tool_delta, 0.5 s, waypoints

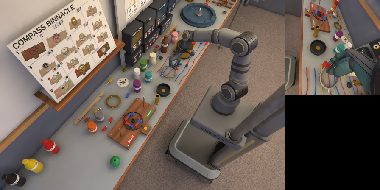R 228 923 804, 29 95 -4, -95 29 -15, 7, tips 13 31 104, 19 50 105, 5 50 105. Base. Camera 1069, 1 85 53, 100 -1 0

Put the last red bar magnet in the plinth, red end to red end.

R641643441517481443493t502516494i499492497m500492497 B500500500
